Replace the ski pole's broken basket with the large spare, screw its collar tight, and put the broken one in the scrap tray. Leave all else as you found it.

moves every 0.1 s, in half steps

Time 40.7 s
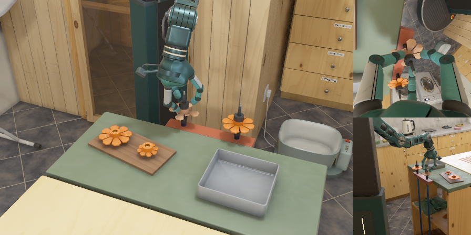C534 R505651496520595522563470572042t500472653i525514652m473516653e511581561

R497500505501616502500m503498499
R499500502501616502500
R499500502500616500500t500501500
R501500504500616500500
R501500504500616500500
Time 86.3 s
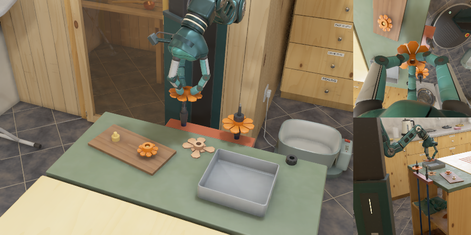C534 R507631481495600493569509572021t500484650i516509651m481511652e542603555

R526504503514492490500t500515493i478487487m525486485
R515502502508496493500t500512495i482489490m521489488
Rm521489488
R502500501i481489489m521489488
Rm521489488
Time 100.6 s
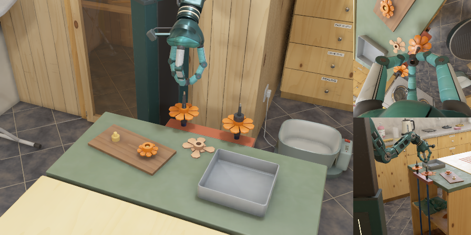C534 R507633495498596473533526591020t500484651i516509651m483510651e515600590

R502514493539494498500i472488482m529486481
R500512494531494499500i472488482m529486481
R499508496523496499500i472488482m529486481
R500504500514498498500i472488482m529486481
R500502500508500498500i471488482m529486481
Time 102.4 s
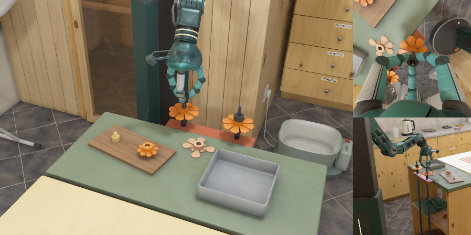C534 R506646495500600500522500598020t500484652i516509651m483510651e513592578

R500534500i471488482m529486481
R500524500i471489482m529486481
R500512500i471489482m529486481
Ri471489482m529487481
Ri471489482m529486481
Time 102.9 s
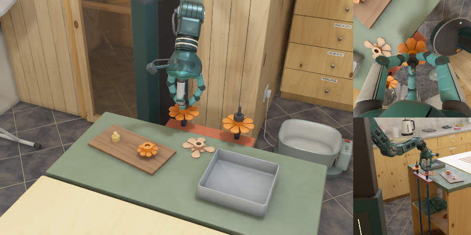C534 R507651495500600500522500598020t500484651i516509651m483510651e513593578

Ri471489482m529487481
R499504498500512500500i471489482m529487481
R500504500500546500500i471489482m529487481
R500504500502578499500i471489482m529487481
R502504499502594499500i471489482m530486480
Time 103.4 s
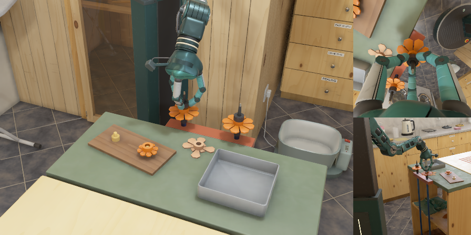C534 R507651495500600500548500587020t500484651i516509651m483510651e515591576

R502504501500598500500i471489482m530486480
R502504501500598500500i471489482m530486480
R502504501501598502500i471489482m529487481
R504504499502596501500i471489482m529487480
R504504499502586499500i471489482m529487480
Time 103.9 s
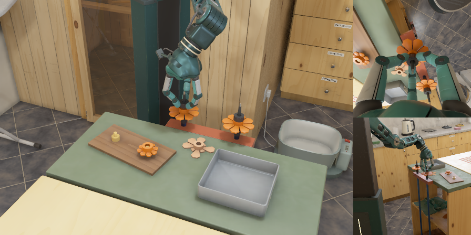C534 R506651495500600500598500521020t500483652i516509651m484509651e520580563

R504504499500554500500i471489482m529487481
R502504499500524500500i471489482m529487481
Ri471489482m529487481
Ri471489482m529487481
Rt500515493i478491488m522490487
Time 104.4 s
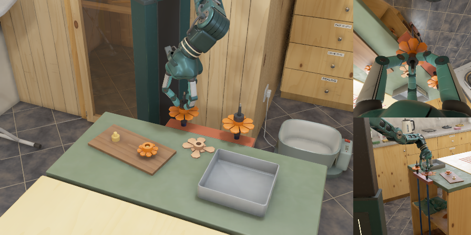C534 R507651495500600500600500497020t500483652i516509651m484509651e520573557

R504504499500498500500t500505498i492497497m508496497
Rt500499500i501500500m499500500
R502504499500496500500t500499500
R502504499501492498500t500499500i501501500m499501500
R502502499501482496500t500498500i501501500m498501500
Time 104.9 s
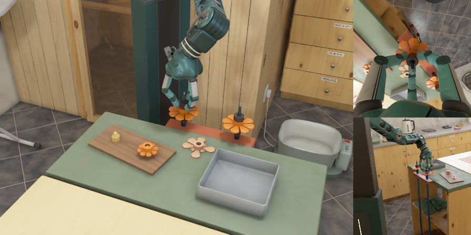C534 R507651495501600500600499502025t500480652i519511652m482511651e520574558

R500498500501464491500t500494499i505503500m495503500
R500496500504434484500t500493499i506503500m495503500
R498494499506406479500t500494500i504502501m497502501
R497496497511390480500t500497501m498501501
R497498497513386481500
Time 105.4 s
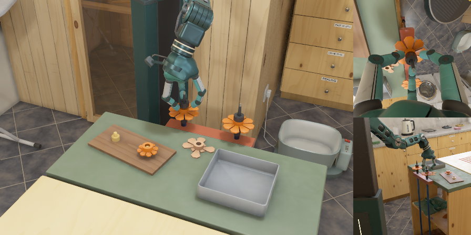C534 R507651495512599512573483566038t500472652i524514653m477513652e515583565

R498500494518386484500
R500502494519394488500t500501500
R500500494513432494500
R499500498503472497500
hold
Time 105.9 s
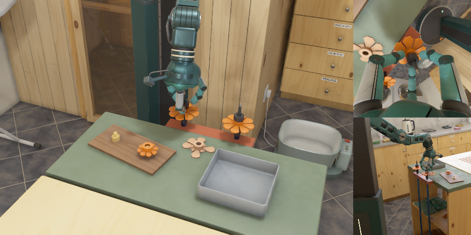C534 R507651494506595529521470593038t500473652i524514653m477513652e511575559

hold
hold
hold
Rt500505500i495497500m504498500
R500500500
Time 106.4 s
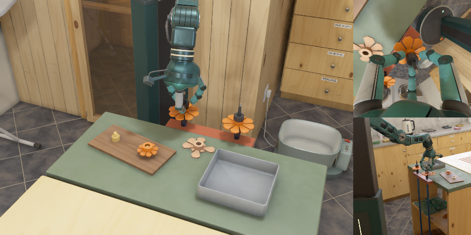C534 R507651495507596528521471593036t500474653i523513653m477513652e511575559

Rt500505500i495497500m504498500
Rt500505500i495497500m504498500
Rt500505500i495497500m504498500
Rt500501500i498499500m504498500
Rt500505498i494497497m504497498
Rt500514493i483490490m515491491
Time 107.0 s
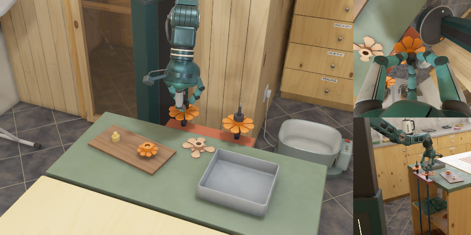C534 R507651495507596528521471593023t500480653i517510653m483510652e511575559

Rt500522489i473484482m525486484
Rt500524487i471483479m527484481
R501500502500524500500t500520489i474485482m524486484
R499498502500566500500t500515492i479488487m519489489
R497498503502598499500t500518491i476486485m522488487
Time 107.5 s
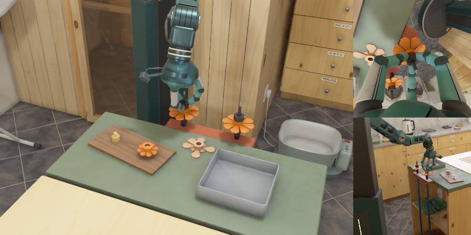C534 R507651495515596525547471584021t500482652i516509652m483510652e511576560

R497500505502612499500t500520489i474485482m524486484
R499500504502614501500t500522488i471483480m527485482
R499498504501612502500
R502498506500612500500
R502498506500612500500
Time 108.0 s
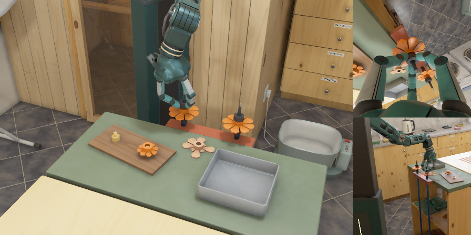C534 R506651495529596504594471516021t500482652i516509652m484509652e511577560

R503498503502612499500
R503498503502612499500
R505498503501612498500
R505498503501614498500
R504498501501612498500
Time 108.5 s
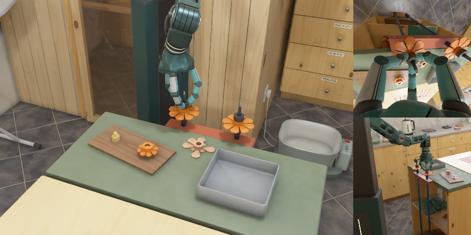C534 R507651496517596476557471423021t500482652i516509652m484509652e511577560

R506498500500612500500
R506498498500612500500
R506498498499612498500
R505498496499612496500
R505498496499612498500
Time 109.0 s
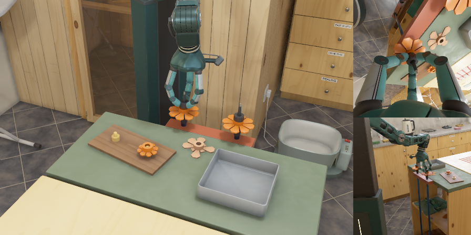C534 R507651496489596473466471410021t500482652i516509652m484509652e511576560

R503498495499612498500
R503498495498612501500
R503498495498612501500
R501500496498612501500
R500498494498612499500
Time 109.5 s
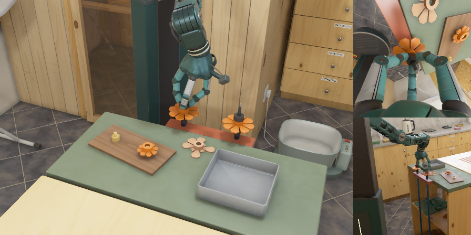C534 R507651495471596495407471480021t500482652i516509652m484509652e511575559

R498498494498612501500
R498498494498610501500
R497500497498612501500
R497498497498612501500
R495498497500612500500
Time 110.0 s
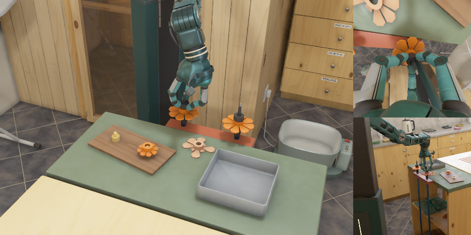C534 R507651495480596521432471567021t500482652i516509652m484509652e511575559

R496500499500610500500
R496500499501612502500
R498498501499588502500
R498498501499546502500
Rt500519491i474485483m525486484
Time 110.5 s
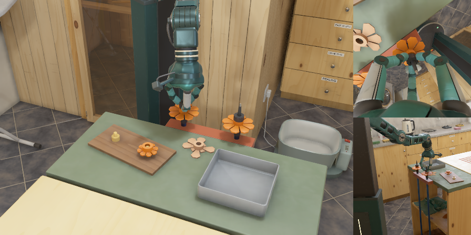C534 R507651495497596529492471595021t500482652i516509652m483510652e511576559

Rt500515493i479488487m520489488
Rm520489488
Rt500508497i489494495m510494495
R500500500502498499500t500501500i499500500m501500500
R501500502502496499500t500499500i501500500m499500500
R501500502502496499500t500499499i501500499
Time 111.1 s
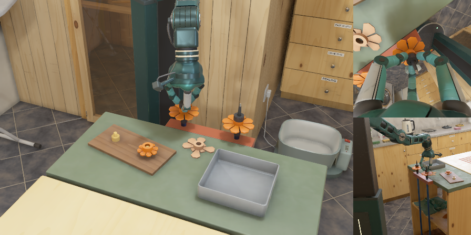C534 R507651495497596529490471595024t500480653i518510653m482510652e511575559

R501500502500488500500t500498499i501501499m499501499
R502500501500474500500t500498499i502501499m498501499
R502500501500448500500t500494500i506503500m494503500
R503500503500416500500
R503500503500394500500t500496501m497502501
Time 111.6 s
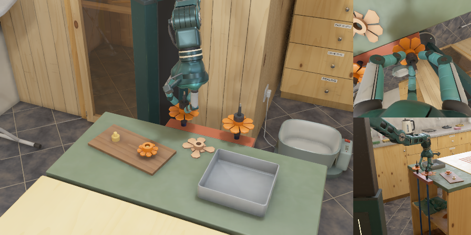C534 R507651495486596526457471585036t500474652i522513652m477513652e511576559

R503500503502384499500i501501500
R502500501500384500500
R503500503499384498500
R502500506502384499500
R499498504502384499500
